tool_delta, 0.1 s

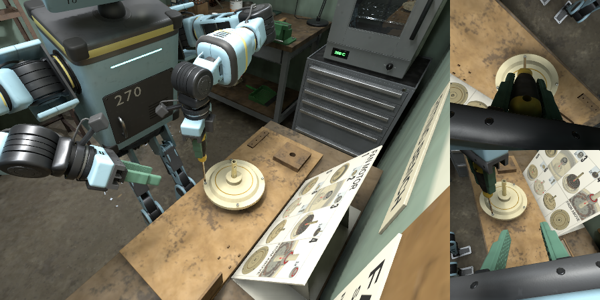R -171 405 343, 73 63 28, 57 -34 -75, 46. L -77 473 496, 0 100 0, 21 0 98, 32. Base. Camera 694, -1 69 72, 100 2 0

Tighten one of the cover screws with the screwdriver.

R500500500500500500500 L500499500500500444468 B500500500
